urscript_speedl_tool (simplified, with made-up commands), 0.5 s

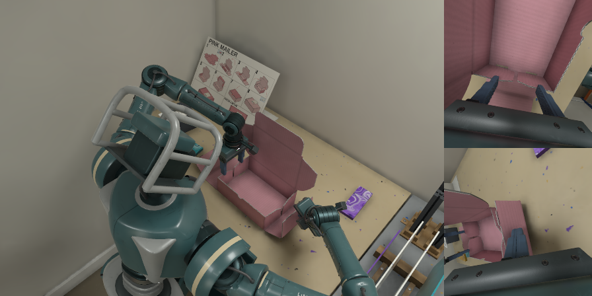R 269 987 658, -6 82 57, 58 50 -65, 0. L 45 1004 892, 0 100 1, -73 1 -69, 78. Base. Camera 1089, 0 71 70, 100 -1 0

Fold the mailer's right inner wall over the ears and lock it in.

right: speedl(in_tool([-0.015, -0.080, 0.027, 0.10, 0.28, 0.04]), a=5)
right: rq_move(124)
left: speedl(in_tool([0.000, 0.000, 0.000, -0.01, 0.00, -0.01]), a=5)
left: rq_move(78)
set_base([0.000, 0.000, 0.000])
